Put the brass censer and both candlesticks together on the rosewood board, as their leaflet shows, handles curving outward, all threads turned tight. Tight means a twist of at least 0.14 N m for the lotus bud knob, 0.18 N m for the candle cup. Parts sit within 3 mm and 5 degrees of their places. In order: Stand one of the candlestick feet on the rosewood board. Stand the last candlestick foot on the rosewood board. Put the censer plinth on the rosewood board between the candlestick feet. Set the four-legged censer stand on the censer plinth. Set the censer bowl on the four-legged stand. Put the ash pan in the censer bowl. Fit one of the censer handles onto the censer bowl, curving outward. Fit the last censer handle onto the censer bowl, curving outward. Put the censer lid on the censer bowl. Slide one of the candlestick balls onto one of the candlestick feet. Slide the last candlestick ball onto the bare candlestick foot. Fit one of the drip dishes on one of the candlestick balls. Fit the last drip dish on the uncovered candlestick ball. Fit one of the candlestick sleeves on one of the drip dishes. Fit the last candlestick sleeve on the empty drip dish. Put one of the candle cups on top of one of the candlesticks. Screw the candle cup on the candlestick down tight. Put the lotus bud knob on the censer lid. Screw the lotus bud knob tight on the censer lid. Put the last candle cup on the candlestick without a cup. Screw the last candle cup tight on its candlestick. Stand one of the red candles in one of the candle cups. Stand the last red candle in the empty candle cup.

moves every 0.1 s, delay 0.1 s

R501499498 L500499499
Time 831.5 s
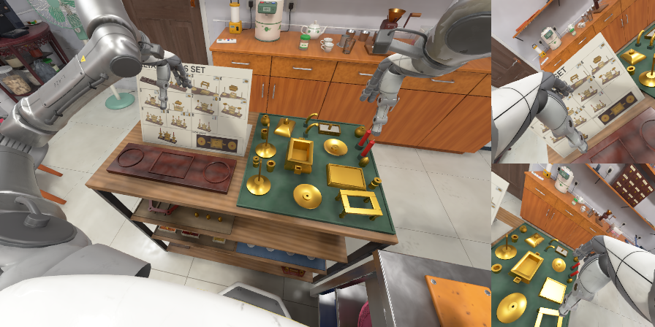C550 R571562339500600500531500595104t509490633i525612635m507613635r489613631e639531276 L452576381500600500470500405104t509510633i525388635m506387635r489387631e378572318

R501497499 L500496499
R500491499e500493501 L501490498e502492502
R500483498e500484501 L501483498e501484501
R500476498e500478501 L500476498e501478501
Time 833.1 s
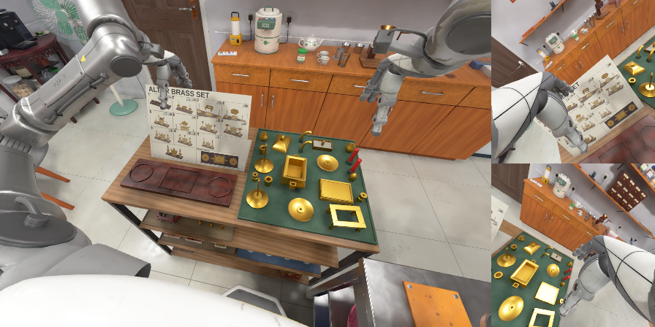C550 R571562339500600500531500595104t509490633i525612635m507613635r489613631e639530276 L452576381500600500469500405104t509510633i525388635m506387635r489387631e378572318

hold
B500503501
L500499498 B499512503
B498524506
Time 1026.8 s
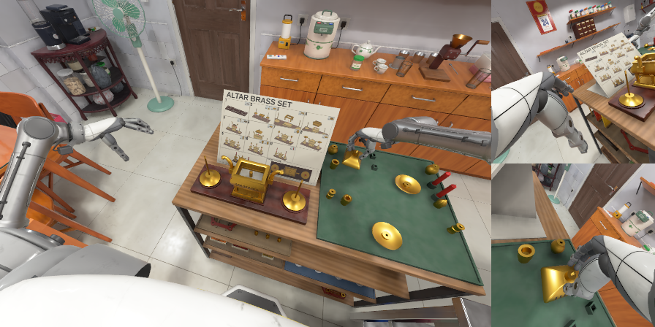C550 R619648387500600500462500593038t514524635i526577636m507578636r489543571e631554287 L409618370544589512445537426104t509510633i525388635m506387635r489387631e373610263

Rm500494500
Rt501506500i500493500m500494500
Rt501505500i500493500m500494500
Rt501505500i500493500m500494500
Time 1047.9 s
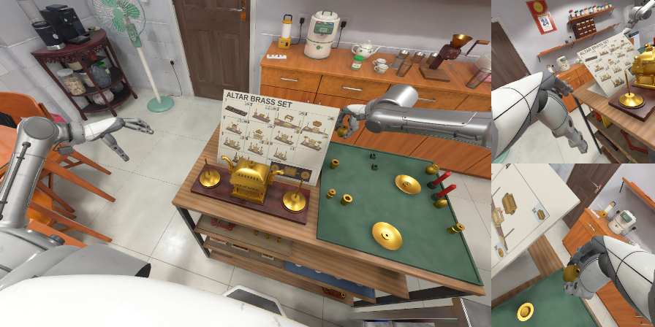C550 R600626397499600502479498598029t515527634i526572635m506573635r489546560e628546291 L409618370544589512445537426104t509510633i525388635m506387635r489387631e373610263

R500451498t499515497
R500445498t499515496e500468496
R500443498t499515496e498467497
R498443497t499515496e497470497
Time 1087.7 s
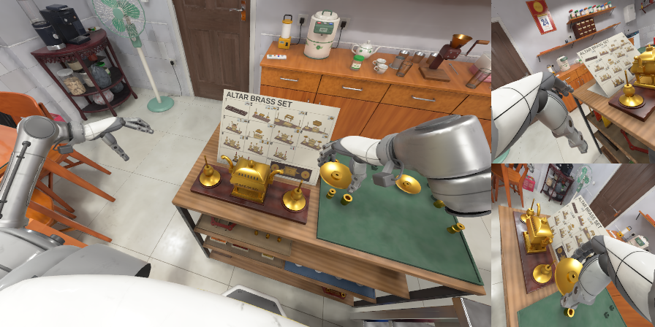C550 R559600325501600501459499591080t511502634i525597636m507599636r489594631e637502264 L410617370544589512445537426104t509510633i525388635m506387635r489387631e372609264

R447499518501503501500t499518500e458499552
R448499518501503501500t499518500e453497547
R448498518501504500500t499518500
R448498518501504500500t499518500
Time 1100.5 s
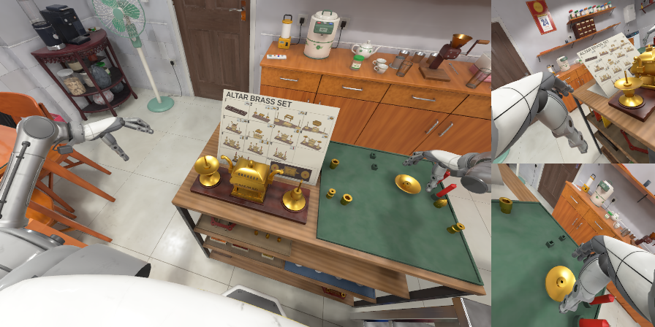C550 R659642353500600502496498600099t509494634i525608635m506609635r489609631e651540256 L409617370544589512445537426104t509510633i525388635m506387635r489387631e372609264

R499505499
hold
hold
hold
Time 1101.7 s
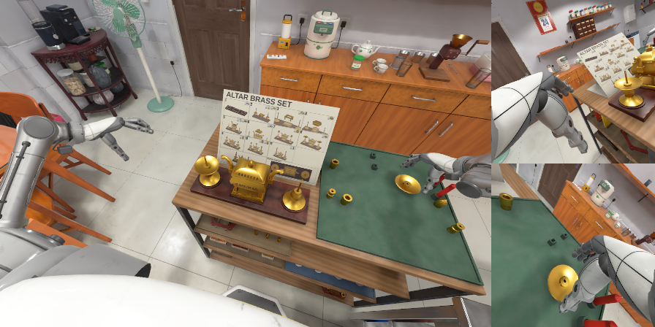C550 R659645353500600502496498600099t509494634i525608635m506609635r489609631e651543256 L409617370544589512445537426104t509510633i525388635m506387635r489387631e372609264

R499508499
R498516499500500501500
R498519499
R500515500
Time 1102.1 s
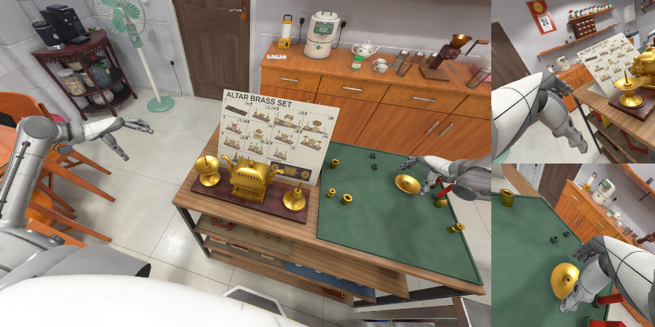C550 R658649353499600502496498600099t509494634i525608635m506609635r489609631e651546257 L409617370544589512445537426104t509510633i525388635m506387635r489387631e372609264

R500513499
R499509499
R499506498
R500503498
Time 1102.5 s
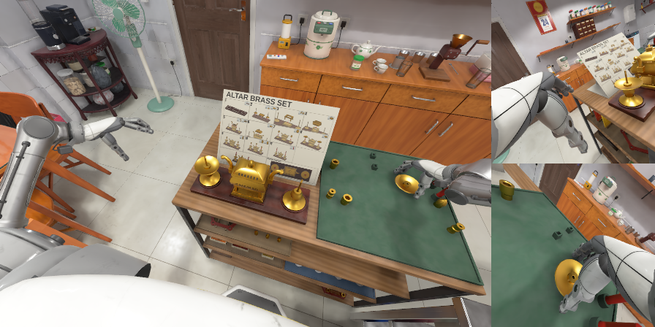C550 R658655353499600502496498600099t509494634i525608635m506609635r489609631e650550258 L409617370544589512445537426104t509510633i525388635m506387635r489387631e372609264

hold
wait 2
Rt501503500i500496500m500497500r500496500
Rt501506500i500493500m500493500r500492500
Rt501509500i500490500m500490500r500490500
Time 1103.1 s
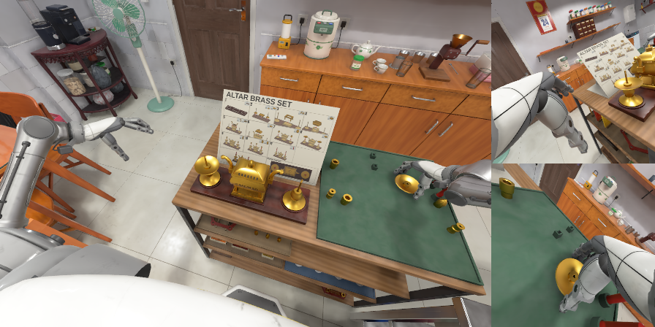C550 R658655353500600502496498600095t510495634i525606636m506607635r489607631e650551258 L409617370544589512445537426104t509510633i525388635m506387635r489387631e372609264

Rt502510500i500490500m500489500r500489500
Rt500502500i500495500m500501500r500494500
Ri500501500m501500500r500497500
Rt500509501i500498500m500499500
Rt501517501i499494500m500495500
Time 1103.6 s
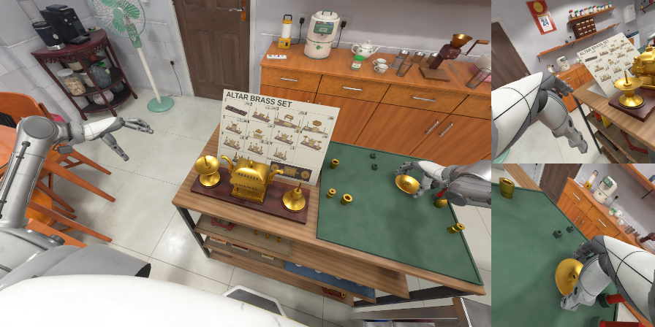C550 R658656353499600502496498600085t510499633i525597635m506603636r489596631e650551258 L409617370544589512445537426104t509510633i525388635m506387635r489387631e372609264

Rt501521501i499490501m500494500r500498500
Rt501519501r500497500
Rt501518500i500490500m500493499
Rt500517500m500493500r500496500
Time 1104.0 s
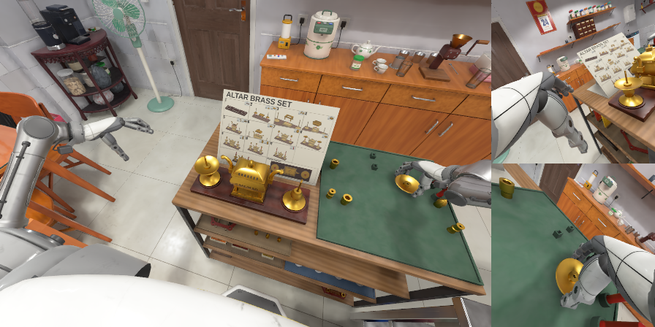C550 R658656353499600502496498600080t511503634i525596636m507602636r489597631e650552258 L409617370544589512445537426104t509510633i525388635m506387635r489387631e372609264

R499498499t500516500m500493500
R499497499t500516500i499494500r500495500
R499494499t500516500
R499490499t499515500
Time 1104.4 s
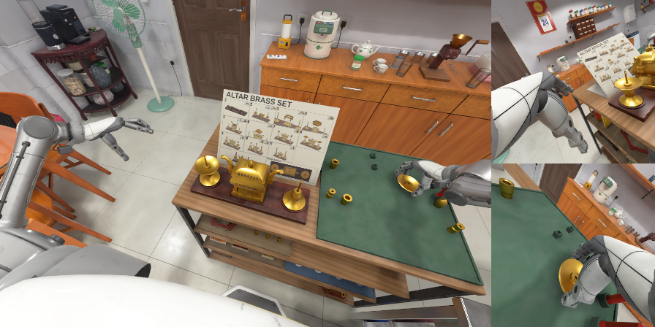C550 R658655353499600502496498600076t511504634i525593635m507601636r488596631e650551258 L409617370544589512445537426104t509510633i525388635m506387635r489387631e372609264

R499486499t499516499i499493500m499491499r501494500
R499482499t498510498i500493499m499491499r501497500
R499482498t498505499
R499485498t500504500i500496500m500493500r501498500
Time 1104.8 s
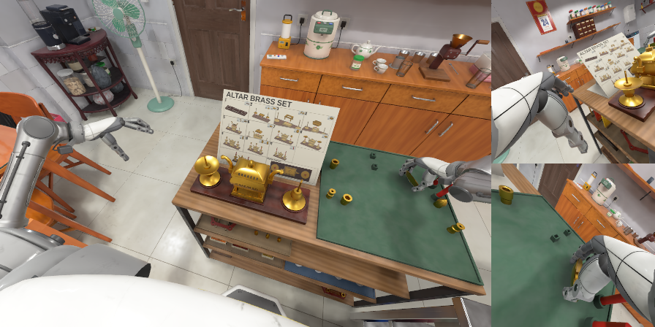C550 R658650353500600502496498600055t513518634i524585635m507594635r488594631e650547257 L409617370544589512445537426104t509510633i525388635m506387635r489387631e372609264

R499490498t499499500i500502500r500499500
R499494499t498493500i500509500m500503500r500502500
Rt498491500
Rt499495500i501503500m500499500r500497500
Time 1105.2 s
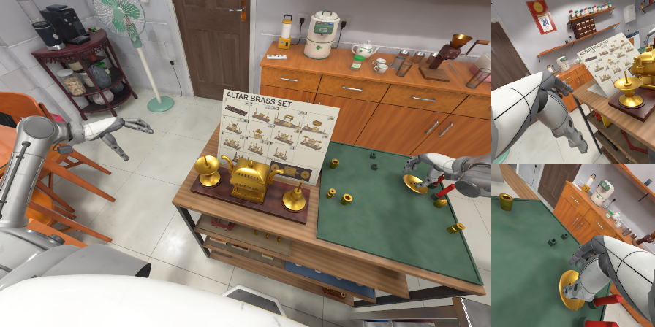C550 R659645353500600502496498600051t513519634i524585635m507588635r489592631e651543257 L409617370544589512445537426104t509510633i525388635m506387635r489387631e372609264

Rt499495500i501502500m500500501r500499500
Rt499495500i500504500m500502500r500502500
Rm500504500
hold
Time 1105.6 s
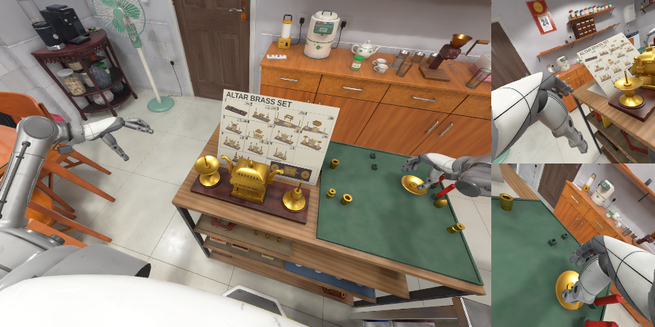C550 R658645353500600502496498600064t512511634i525591635m506591636r489592631e651543257 L409617370544589512445537426104t509510633i525388635m506387635r489387631e372609264

R502499498
R509498497t499496500i500504501m500504500r500504500
R514497497500500499500t499493500i500507501m500507500r500507500e498497505
R513498497t498490500i500509500m500510500r500510500
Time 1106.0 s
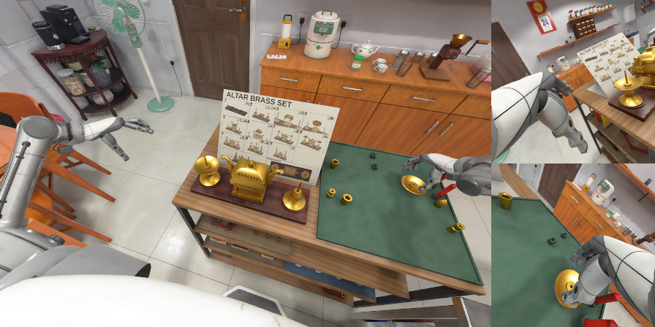C550 R660645353499600502496498600070t512508634i525595635m506594635r489595631e650542258 L409617370544589512445537426104t509510633i525388635m506387635r489387631e372609264

R509499496t498489500i500510500m500511500r500510500
R505500498t499491500i500508500m500509500r500508500
R502501499m500505500
hold
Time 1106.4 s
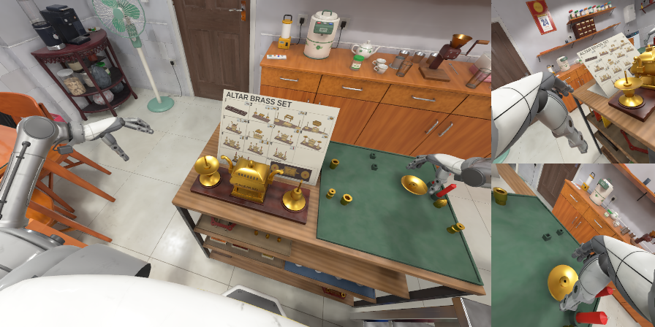C550 R665645352500600502496498600096t509495634i525608636m507607635r489607631e650543257 L409617370544589512445537426104t509510633i525388635m506387635r489387631e372609264

hold
hold
R499499498
hold
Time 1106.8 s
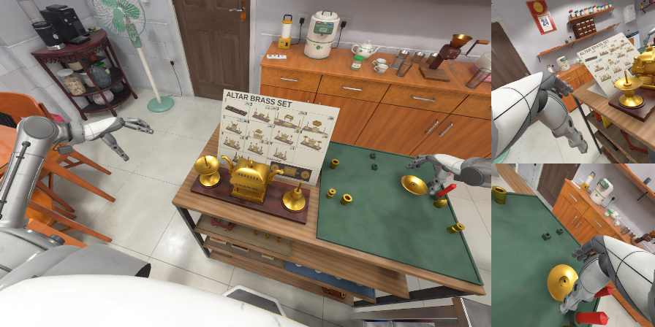C550 R665646352500600502496498600099t509493634i525609636m507609635r489609631e650543257 L409617370544589512445537426104t509510633i525388635m506387635r489387631e372609264

hold
hold
R499507499
R499515499
R500518498
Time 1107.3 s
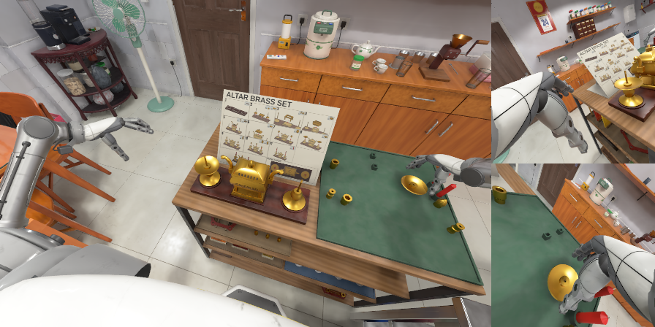C550 R665647352500600502496498600099t509493634i525609636m507609635r489609631e650544258 L409617370544589512445537426104t509510633i525388635m506387635r489387631e372609264

R501515498
R500511499
R499509499
R499505499
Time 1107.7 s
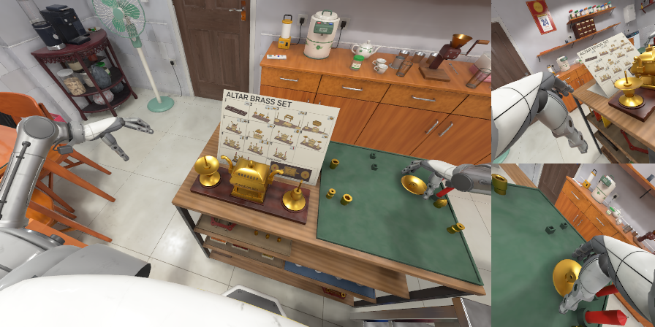C550 R665654352500600502496498600099t509493634i525609636m507609635r489609631e650549259 L409617370544589512445537426104t509510633i525388635m506387635r489387631e372609264

R500503498500501499500
hold
hold
hold
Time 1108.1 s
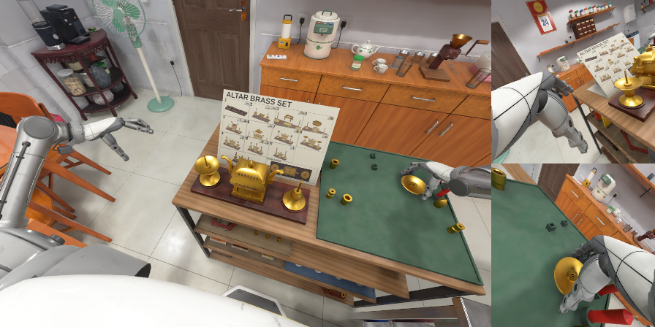C550 R665655352501600502497498600099t509493634i525609636m507609635r489609631e649549260 L409617370544589512445537426104t509510633i525388635m506387635r489387631e372609264

Rt500501500i500499500m500498500r500498500
Rt501504500i500496500m500495500r500494500
Rt501507500i500493500m500492500r500491500
Rt502509500i500491500m500490500r500490500
Rt502510500i500490500m500490500r500494500
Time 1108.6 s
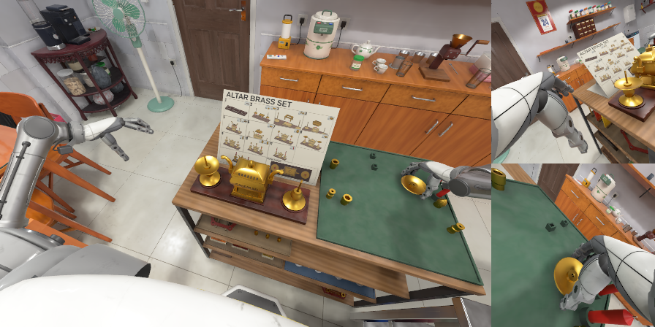C550 R665655352501600502497498600087t510499634i525602636m506602635r489602631e649549260 L409617370544589512445537426104t509510633i525388635m506387635r489387631e372609264

Rt499500500i500502500m500500499r500498500
Rt500507501i500501500m500499500
Rt500514501i500497501m500498500
R498499499t500517501i500493501m500496500
Rt500516500i499491500m500492500r500499500
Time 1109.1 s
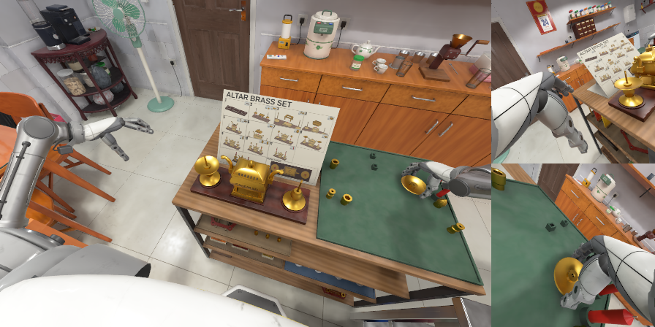C550 R665656352501600502497498600082t511502634i525600636m506602635r489598631e649549260 L409617370544589512445537426104t509510633i525388635m506387635r489387631e372609264

Rt500515500r500496500
R499498499t500515500i499492500
R499495499t500515500
R499491498t500516500r500496500
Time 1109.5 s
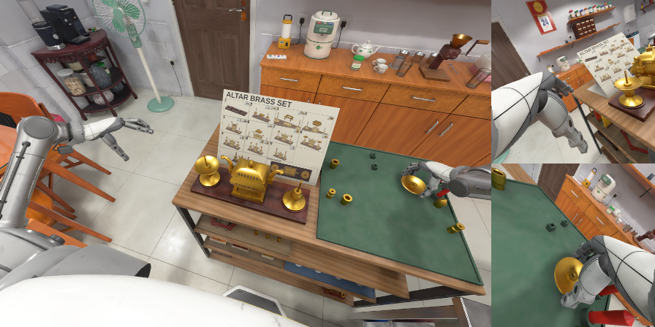C550 R665656352501600502497499600080t511503634i525598636m506601635r489597631e649549261 L409617370544589512445537426104t509510633i525388635m506387635r489387631e372609264

R499488498t500516500
R499484498t500516500
R499481499t499516500
R498482499t499516501e500488497
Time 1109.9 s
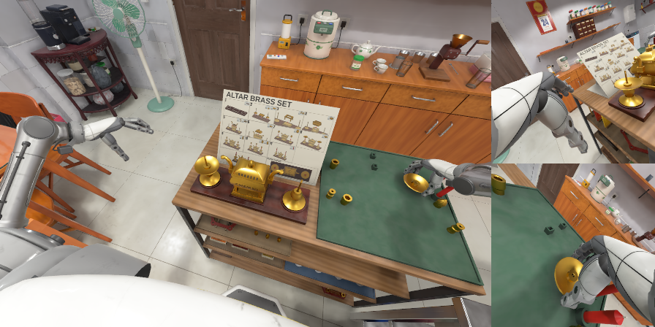C550 R665651352501600502497498600080t511503634i525598636m506600635r489597631e650546259 L409617370544589512445537426104t509510633i525388635m506387635r489387631e372609264

R499487498t499516501e500491498
R499492498t499516500e500496499
Rt499517500e499498501
R499498499t499517500
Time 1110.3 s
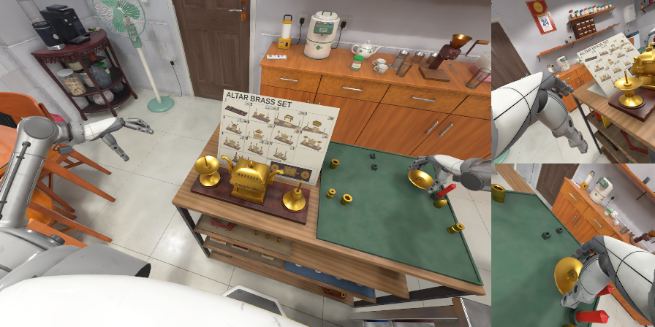C550 R665646352501600502497498600081t511503634i525598636m506600635r489596631e650542258 L409617370544589512445537426104t509510633i525388635m506387635r489387631e372610264

Rt499516500
Rt499516500
Rt499516500
Rt499516500
Rt499516500
R497498498t499516500
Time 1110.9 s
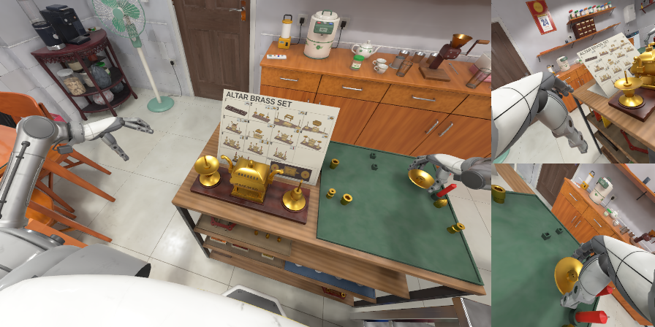C550 R665645352501600502497498600081t511503634i525598636m506600635r489596631e650542258 L409617370544589512445537426104t509510633i525388635m506387635r489387631e372609264

R488496497t499516500
R476493495500499500500t498516500
R462490492500498500500t498516500
R453486491501498500500t498516500
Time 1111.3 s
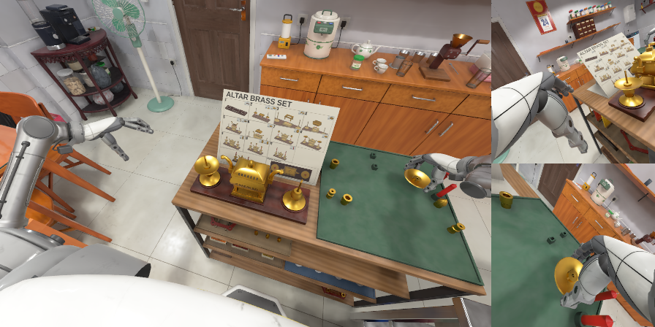C550 R658644351501600501496499600080t511503634i525598636m506600635r489596631e651542254 L409617370544589512445537426104t509510633i525388635m506387635r489387631e372609263

R448484491501497500500t498516500
R446484491500497500500t498516500
R445484492500497500500t498516500
R446485491t498516500
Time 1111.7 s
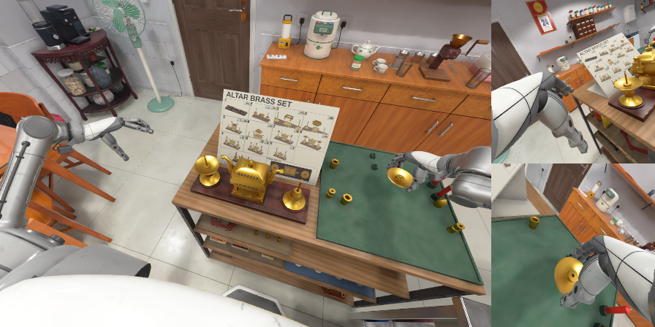C550 R636637348503600502493499600080t511503634i525598636m506600635r489596631e654546246 L409617370544589512445537426104t509510633i525388635m506387635r489387631e372609264

R446485490500497500500t498516500
R447484491t498516500
R446484491500497500500t498516500
R446485491499497500500t498516500e496501517
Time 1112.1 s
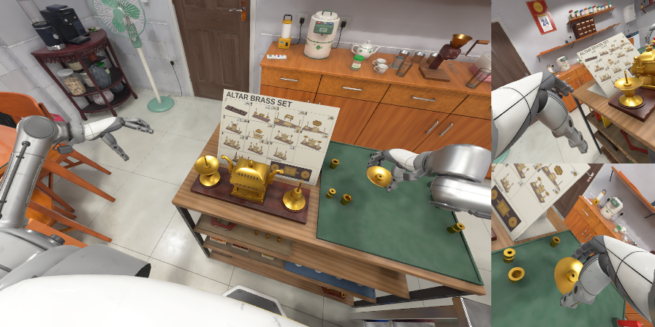C550 R613631345503600502490498599080t511503634i525598636m506600635r489596631e654548245 L409617370544589512445537426104t509510633i525388635m506387635r489387631e372609264

R446485491499497500500t498516500e494500521
R446484491t498516500e493502522
R446484491500497500500t497516500e491503526
R447485491500497499500t497516500
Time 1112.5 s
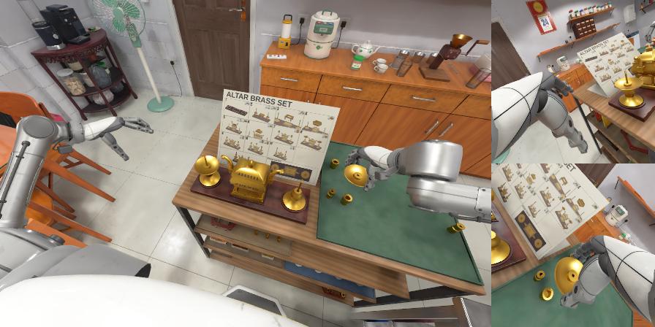C550 R590624341504600502486499599080t511503634i525598636m506600635r489596631e653549252 L410617370544589512445537426104t509510633i525388635m506387635r489387631e372609264

R447484491500497499500t497516500r501497500
R446484491t497516500
R446484490499497500500t497516500e479503539
R448485491t497516500e476501540
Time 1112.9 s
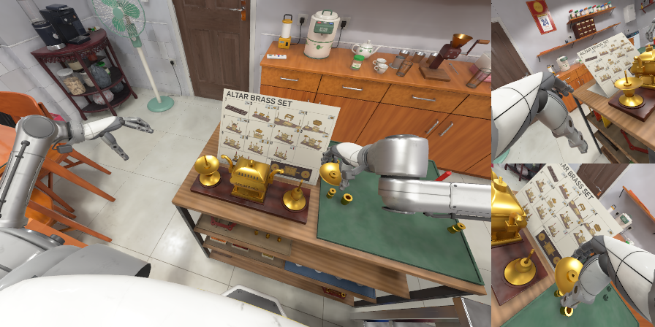C550 R567618338505600502483499599080t511503634i525598636m506600635r489596631e647551265 L410617370544589512445537426104t509510633i525388635m506387635r489387631e372609264

R451486491500497499500t497516500e473500540
R458489492t497516500e476500534
R471497494500498500500t497516500
R484504496t497516500
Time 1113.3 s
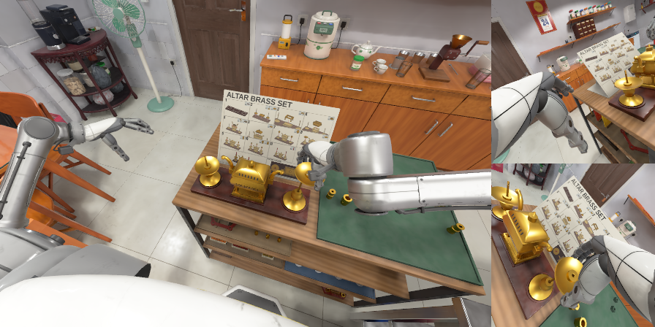C550 R548614335506600502479499598080t511503634i525598636m506600635r489596631e637552281 L410618370544589512445537426104t509510633i525388635m506387635r489387631e373609264

R494505498t497516500
R500504498t497516500
Rt497516500
R501500499t497516500
